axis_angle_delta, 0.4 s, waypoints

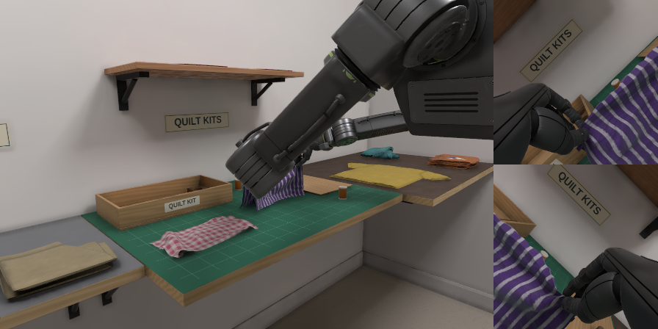R 617 -229 119, 44 5 -90, 89 11 45, 0, tips 14 31 104, 18 43 106, 3 38 106, -11 38 102, -23 39 91. L 616 -22 120, 45 -5 -89, -89 11 -45, 0, tips 16 -36 103, 18 -47 105, 3 -37 105, -11 -38 102, -23 -40 92. Base. Camera -119 656 336, 73 -65 -19, -67 -75 -2

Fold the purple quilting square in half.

right position: -6.7 0.0 -6.0; rotation: 0.09 -0.99 -0.07 0.8; thumb: 0.0 1.1 -0.4; index: -0.1 -0.9 -0.4; middle: 0.0 -0.4 -0.2; ring: 0.0 0.0 0.0; little: 0.0 0.1 0.0
left position: -6.7 0.1 -6.1; rotation: 0.04 -1.00 0.07 0.6; thumb: -0.2 -0.9 -0.5; index: 0.0 0.6 -0.2; middle: 0.1 0.3 -0.3; ring: 0.0 0.0 0.0; little: 0.0 0.0 0.0
base: 0.0 0.0 0.0
